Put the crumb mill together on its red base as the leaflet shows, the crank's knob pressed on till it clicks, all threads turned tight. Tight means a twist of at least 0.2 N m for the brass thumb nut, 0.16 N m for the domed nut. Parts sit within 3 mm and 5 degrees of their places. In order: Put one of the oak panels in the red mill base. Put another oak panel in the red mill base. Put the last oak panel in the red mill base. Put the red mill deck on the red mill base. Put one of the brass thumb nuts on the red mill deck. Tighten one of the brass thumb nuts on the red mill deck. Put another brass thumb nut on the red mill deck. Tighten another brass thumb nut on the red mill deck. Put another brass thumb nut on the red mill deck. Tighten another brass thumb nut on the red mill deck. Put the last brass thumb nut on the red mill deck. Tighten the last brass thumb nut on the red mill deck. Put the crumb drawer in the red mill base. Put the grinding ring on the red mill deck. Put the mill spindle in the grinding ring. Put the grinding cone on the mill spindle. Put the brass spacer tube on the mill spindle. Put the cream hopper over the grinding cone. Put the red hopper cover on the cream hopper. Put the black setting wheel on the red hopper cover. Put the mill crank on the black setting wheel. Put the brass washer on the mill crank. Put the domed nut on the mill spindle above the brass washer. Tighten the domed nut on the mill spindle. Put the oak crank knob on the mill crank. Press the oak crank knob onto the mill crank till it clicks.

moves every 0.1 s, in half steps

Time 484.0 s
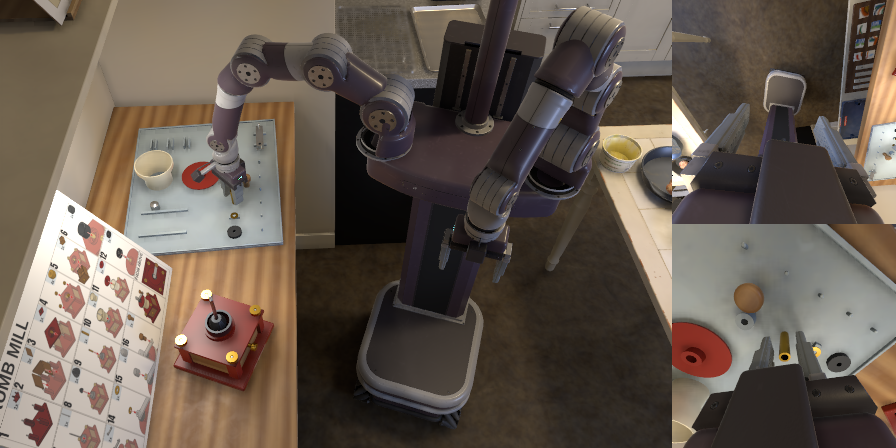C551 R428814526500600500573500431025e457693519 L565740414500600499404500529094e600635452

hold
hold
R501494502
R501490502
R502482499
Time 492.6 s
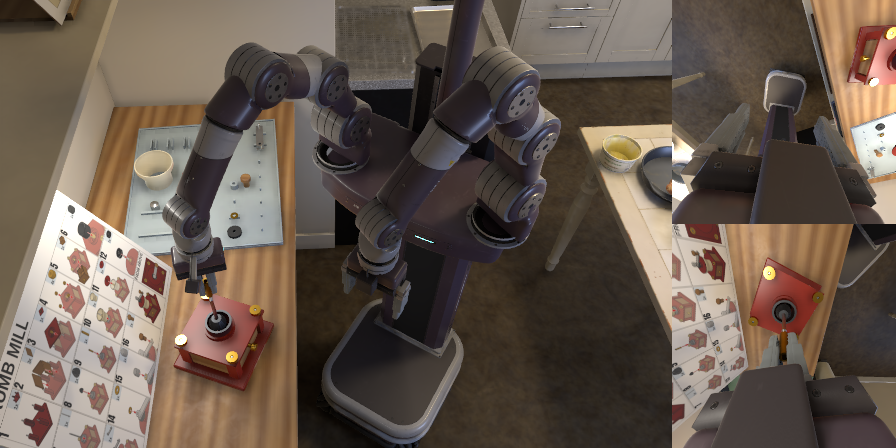C551 R434758415500600499596500528013e468652452 L517740396500600499415500552094e560635426

R502502499
R501510502
R501514502
R501516502
R504514502
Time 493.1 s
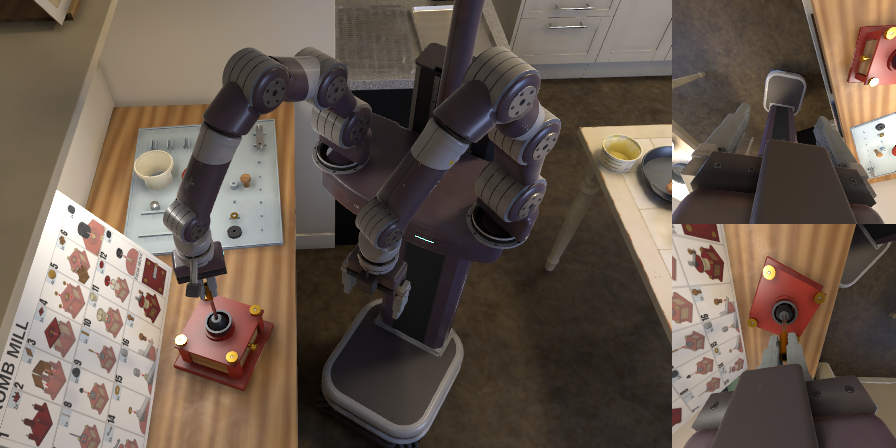C551 R434762415500600499596500528013e467653451 L517740397500600499415500552094e560635426

R504510502
R504506502
hold
R501498502
hold
hold
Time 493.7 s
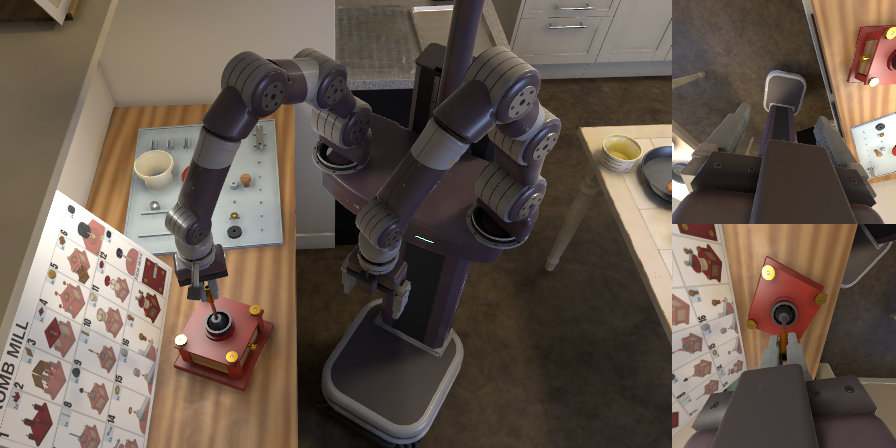C551 R434763415500600499596500528013e466654450 L517740397500600499415500552094e560635426

R503504500
R503514500
R501528502
R501542502
R503548500
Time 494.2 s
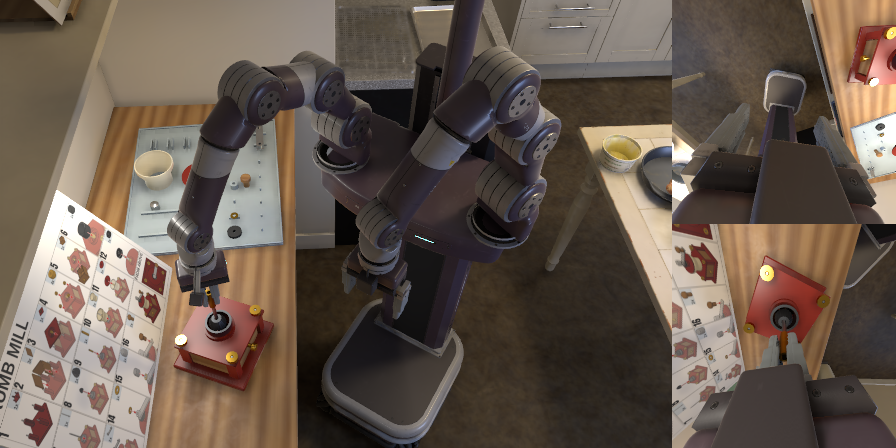C551 R434770415500600499596500528013e464658448 L517740397500600499415500552094e560635426

R504550502
R502546503
R501538502
R503524500
R504512502
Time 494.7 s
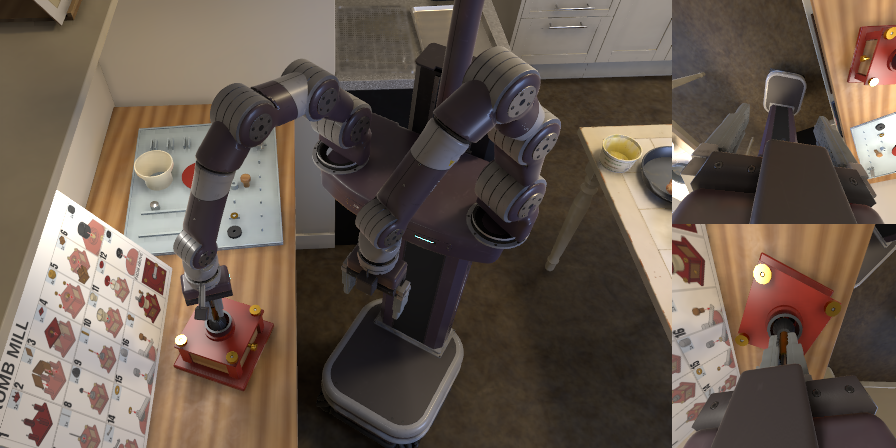C551 R434782415500600499596500528013e461666444 L517740396500600499415500552094e560635426

hold
hold
hold
R501502502499500498513
hold
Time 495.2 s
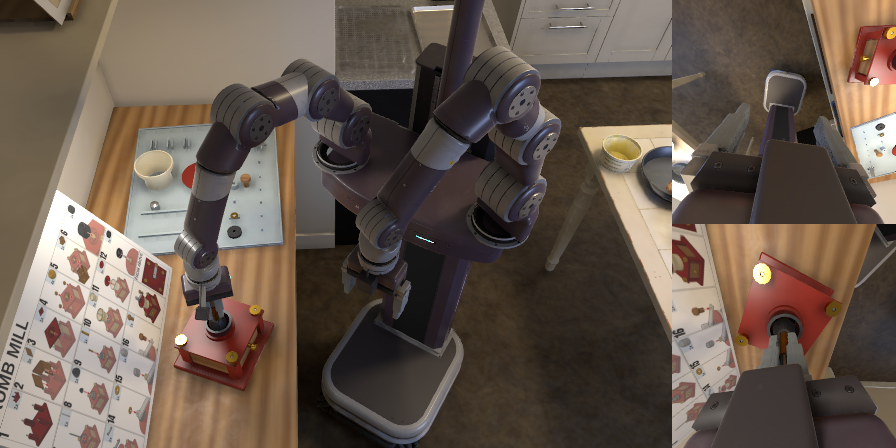C551 R434782415500600499596500528015e461666444 L517740397500600499415500552094e560635426

hold
hold
hold
R504492502
R504484502
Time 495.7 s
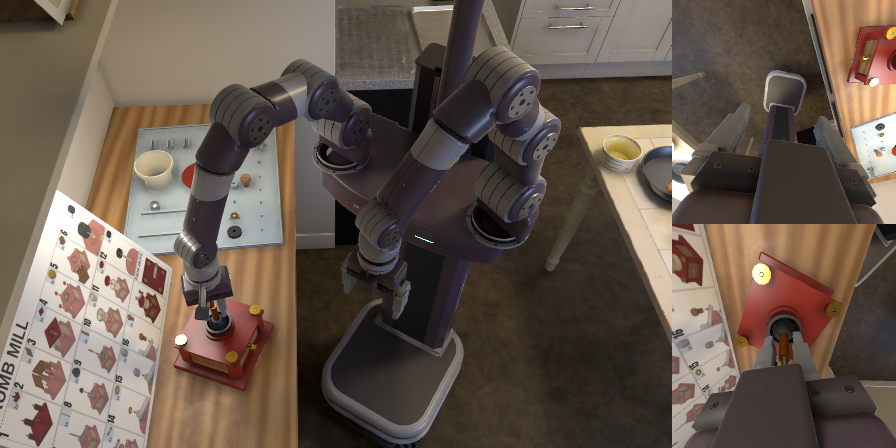C551 R435782415501600498596500528026e461666444 L517740397500600499415500552094e560635426

R503470500
R501454502
R501436502
R502422506
R492426526503488500500
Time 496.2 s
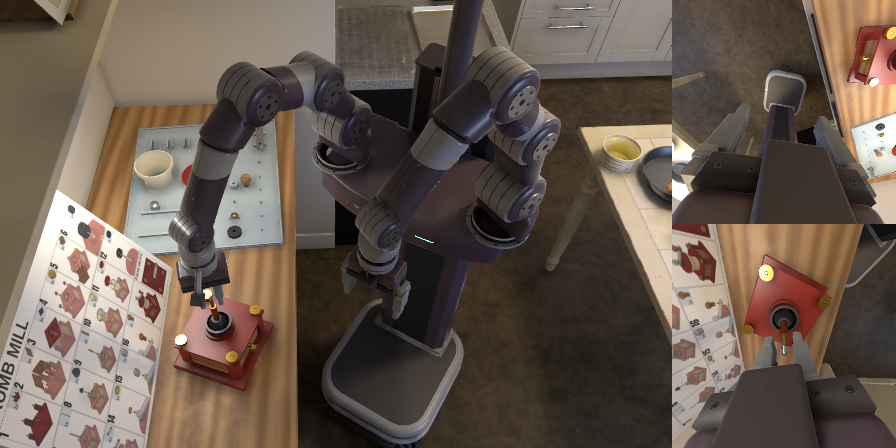C551 R434770415500600498596500528026e465657449 L517740396500600500415500552094e560635426

R480444553503476500500
R466478580502464499500
R454512601503454500500
R449528610501450502500
R451530614501450502500
